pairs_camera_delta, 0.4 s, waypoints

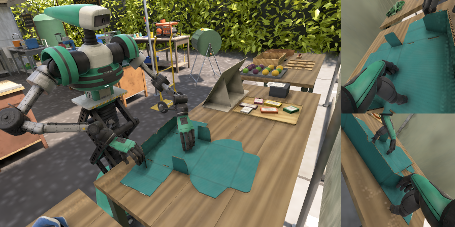R -166 213 884, 24 90 35, 96 -17 -22, 51, tips 15 14 125, 21 80 126, 4 80 126, -13 80 121, -27 83 109. L 65 150 1005, 9 88 46, -14 -44 89, 78, tips 13 -3 125, 21 -95 126, 3 -96 125, -12 -97 122, -27 -96 107. Base. Camera 618, -9 -88 -46

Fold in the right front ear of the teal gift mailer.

R: position x=+32 y=-34 z=+23 rotation rx=+4.3 ry=+10.8 rz=+6.6 grip=+5 thumb thumb_x=+0 thumb_y=-2 thumb_z=+0 index index_x=+0 index_y=+4 index_z=+0 middle middle_x=+0 middle_y=+3 middle_z=+0 ring ring_x=+0 ring_y=+2 ring_z=+0 little little_x=+0 little_y=+2 little_z=+0 | L: position x=-1 y=+8 z=+9 rotation rx=+0.0 ry=-0.2 rz=+0.4 grip=+4 thumb thumb_x=+2 thumb_y=+3 thumb_z=+0 index index_x=+0 index_y=+0 index_z=+0 middle middle_x=+0 middle_y=+0 middle_z=+0 ring ring_x=+0 ring_y=+0 ring_z=+0 little little_x=+0 little_y=-2 little_z=-1 | base forward=+0 left=+0 turn_left=+0.0
